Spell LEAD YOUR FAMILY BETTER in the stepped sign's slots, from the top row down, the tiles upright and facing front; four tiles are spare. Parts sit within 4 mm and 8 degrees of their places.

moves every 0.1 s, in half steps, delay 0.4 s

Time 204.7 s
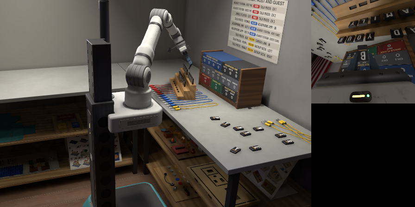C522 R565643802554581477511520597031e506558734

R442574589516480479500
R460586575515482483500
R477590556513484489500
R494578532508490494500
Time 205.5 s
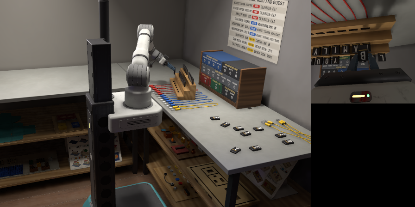C522 R540666838581558506492501600031e488584754

hold
hold
R500508500
R500516502498498500500
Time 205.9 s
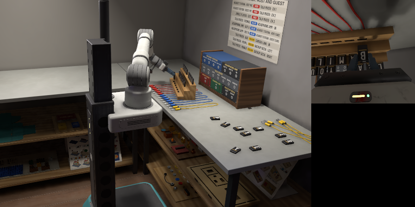C522 R541674839581557508490500600031e488590756

R500524502
R500524502
R500524500
R500524500
R500522500
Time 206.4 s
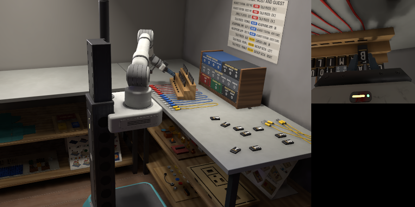C522 R541676839581558508490500599031e488591757

R500518500
hold
hold
hold
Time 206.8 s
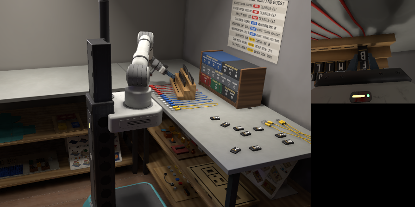C522 R541681840581558508489501599031e488595758

R500502500500500500510
R500502500500500500504
hold
hold
R494490499
